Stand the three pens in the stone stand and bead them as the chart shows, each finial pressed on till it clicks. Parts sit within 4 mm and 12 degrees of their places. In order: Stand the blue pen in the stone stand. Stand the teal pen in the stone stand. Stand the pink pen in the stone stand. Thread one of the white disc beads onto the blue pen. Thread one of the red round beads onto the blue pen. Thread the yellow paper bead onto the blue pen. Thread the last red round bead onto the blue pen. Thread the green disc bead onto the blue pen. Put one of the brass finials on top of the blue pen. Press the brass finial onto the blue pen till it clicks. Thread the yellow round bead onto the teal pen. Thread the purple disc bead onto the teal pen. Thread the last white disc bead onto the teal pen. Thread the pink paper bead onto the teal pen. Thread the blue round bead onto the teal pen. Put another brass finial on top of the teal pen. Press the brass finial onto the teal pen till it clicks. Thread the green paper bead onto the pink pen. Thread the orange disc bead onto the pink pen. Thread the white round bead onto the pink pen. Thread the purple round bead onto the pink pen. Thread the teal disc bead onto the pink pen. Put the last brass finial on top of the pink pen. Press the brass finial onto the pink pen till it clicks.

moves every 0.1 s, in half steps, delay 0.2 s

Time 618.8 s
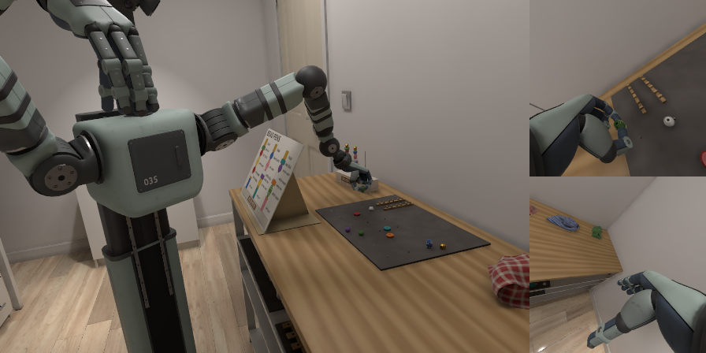C516 R468502341500600501570501429080t513490603i518589604m503590605r489590602e392470382 L582602540509598480409500458004t515473590i516451591m506462554r491465549e536505502

L518420578499498497500
L519426581
L521430586500498500500
L520446588
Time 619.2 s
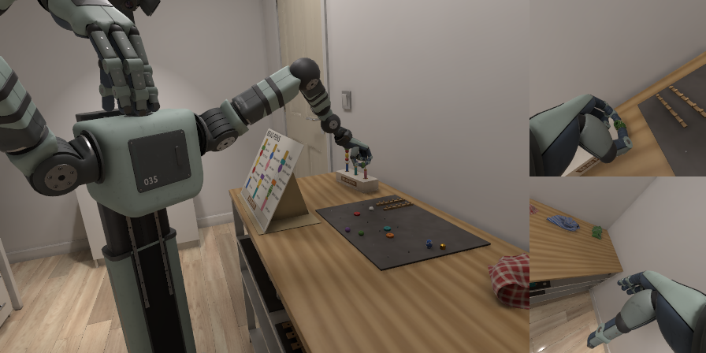C516 R469502342499600501570501429080t513490603i518589604m503590605r489590602e392470382 L587585556510597479410500457004t515474590i516451591m506462554r491465549e532500510

L520468588
L518490573501498498500
L511504549
L505506524
